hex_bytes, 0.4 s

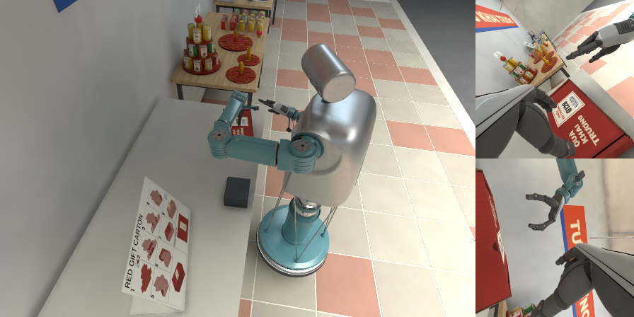R 190 973 1266, -67 34 65, -59 -78 -20, 65, tips 15 -7 124, 15 101 125, 7 43 74. L 38 949 1124, 0 100 0, 6 0 -100, 73, tips 15 -3 125, 21 -90 126, 4 -91 126. Base. Camera 1912, 3 75 66, 100 -4 0

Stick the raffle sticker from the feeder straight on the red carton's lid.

done
